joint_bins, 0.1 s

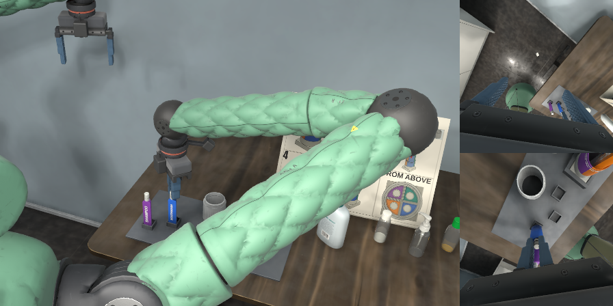R joints -32 121 34 135 107 -70 -53, 534 -303 863, 0 0 -100, -92 -39 0, 11. L joints 115 17 -93 81 -67 98 -115, 795 -74 1094, 0 0 -100, 0 -100 0, 110. Torso joints 449. Camera -445 -336 1661, 82 -8 -57, -6 -100 5

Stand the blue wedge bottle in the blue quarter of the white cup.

130 128 129 128 131 126 127 0 128 128 128 128 128 128 128 255 128
